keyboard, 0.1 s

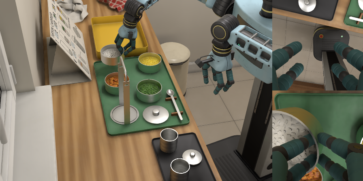R -60 1038 1504, -23 97 -6, 95 24 22, 0, tips 18 -6 130, 19 7 130, -19 6 130, -19 -7 130. L 269 846 1026, 0 100 0, -41 0 91, 43, tips 19 30 131, 19 -30 131, -19 -30 131, -19 30 131. Base. Camera 1151, 0 65 76, 100 0 0

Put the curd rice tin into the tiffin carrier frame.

R> d11 s15
